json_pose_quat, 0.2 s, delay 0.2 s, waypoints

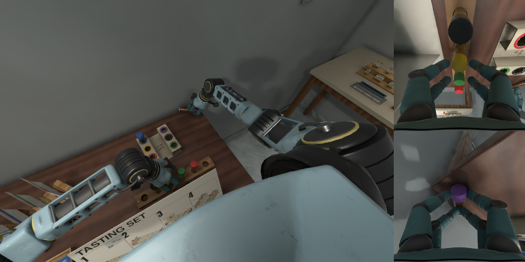R 602 -322 809, 39 27 -88, -75 65 -14, 24, tips 18 -21 131, 19 19 131, -19 7 131, -19 -7 131. L 314 -58 886, -1 -34 -94, 100 -4 0, 33, tips 19 25 131, 19 -24 131, -19 -24 131, -19 24 131. Base. Camera 113 -39 1472, 45 -29 -84, -54 -84 0
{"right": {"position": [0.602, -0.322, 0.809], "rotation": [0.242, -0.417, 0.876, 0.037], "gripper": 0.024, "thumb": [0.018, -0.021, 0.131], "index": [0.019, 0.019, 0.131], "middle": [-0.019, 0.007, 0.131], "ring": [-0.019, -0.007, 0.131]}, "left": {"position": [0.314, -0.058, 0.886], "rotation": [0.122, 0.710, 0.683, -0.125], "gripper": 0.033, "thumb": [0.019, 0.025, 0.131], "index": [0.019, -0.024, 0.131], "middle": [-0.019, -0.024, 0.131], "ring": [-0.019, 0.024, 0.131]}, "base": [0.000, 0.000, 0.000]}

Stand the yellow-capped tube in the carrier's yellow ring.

{"right": {"position": [0.591, -0.323, 0.817], "rotation": [0.238, -0.417, 0.876, 0.034], "gripper": 0.009, "thumb": [0.018, -0.019, 0.131], "index": [0.019, 0.017, 0.131], "middle": [-0.019, 0.006, 0.131], "ring": [-0.019, -0.006, 0.131]}, "left": {"rotation": [0.121, 0.707, 0.686, -0.122], "index": [0.019, -0.025, 0.131]}}
